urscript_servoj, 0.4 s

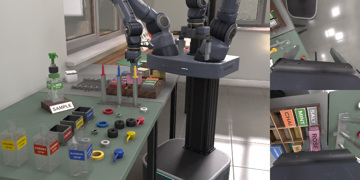R joints 14 45 34 120 -64 49 134, 377 -117 118, 0 0 -100, 91 42 0, 32. L joints -4 16 -2 109 -23 58 15, 409 238 259, 0 0 -100, 0 100 0, 110. Torso joints 530. Base. Camera 1537 862 495, -73 -62 -29, -64 77 0
servoj([0.2443, 0.7804, 0.6003, 2.0924, -1.1202, 0.8532, 2.3418]) # right
rq_move(181) # right
servoj([-0.0740, 0.2753, -0.0370, 1.9070, -0.4044, 1.0114, 0.2637]) # left
rq_move(0) # left
set_torso([0.530])
set_base([0.000, 0.000, 0.0000])

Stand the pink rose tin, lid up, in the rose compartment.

servoj([0.2457, 0.8040, 0.5795, 2.0961, -1.1590, 0.8279, 2.3652]) # right
rq_move(193) # right
servoj([-0.0735, 0.2750, -0.0368, 1.9067, -0.4034, 1.0120, 0.2627]) # left
set_base([0.000, 0.000, 0.0004])
